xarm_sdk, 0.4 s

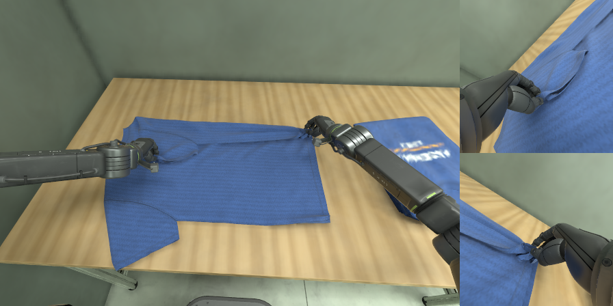R 661 -241 29, 34 24 -91, 94 0 35, 0, tips 16 44 100, 19 55 107, 3 44 103, -10 44 102, -24 45 92. L 531 266 23, 17 0 -98, -98 0 -17, 0, tips 15 -40 102, 19 -50 106, 5 -45 104, -11 -41 103, -24 -42 92. Base. Head 3 52. Camera 129 4 574, 62 3 -78, 5 -100 0
right.set_servo_cartesian([661.1, -240.8, 28.9, 159.2, -13.1, 95.1])
right.set_gripper_position(0)
right.move_thumb(15.9, 44.1, 100.0)
right.move_index(19.5, 54.6, 106.6)
right.move_middle(3.2, 44.5, 102.7)
right.move_ring(-10.3, 43.6, 102.1)
right.move_little(-23.6, 45.3, 92.1)
left.set_servo_cartesian([531.2, 266.2, 22.6, -170.0, 0.1, -90.1])
left.set_gripper_position(0)
left.move_thumb(14.8, -39.6, 101.9)
left.move_index(19.3, -50.3, 106.3)
left.move_middle(5.1, -44.8, 104.3)
left.move_ring(-10.5, -40.8, 102.6)
left.move_little(-23.6, -42.5, 91.5)
base.move(0.0, 0.0, 0.0)
head.move(2.9, 51.5)

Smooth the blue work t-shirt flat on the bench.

right.set_servo_cartesian([663.8, -241.3, 28.5, 159.1, -13.1, 95.1])
right.set_gripper_position(173)
right.move_thumb(11.9, 22.6, 105.2)
right.move_index(17.6, 52.0, 105.0)
right.move_middle(3.4, 54.0, 105.8)
right.move_ring(-10.3, 52.3, 102.0)
right.move_little(-23.6, 53.9, 92.0)
left.set_servo_cartesian([531.1, 266.1, 22.7, -170.0, 0.1, -90.1])
left.set_gripper_position(143)
left.move_thumb(12.3, -25.0, 105.0)
left.move_index(17.4, -51.0, 105.2)
left.move_middle(3.1, -52.9, 105.1)
left.move_ring(-10.5, -51.5, 102.0)
left.move_little(-23.6, -52.2, 91.5)
base.move(0.0, -0.1, 0.0)
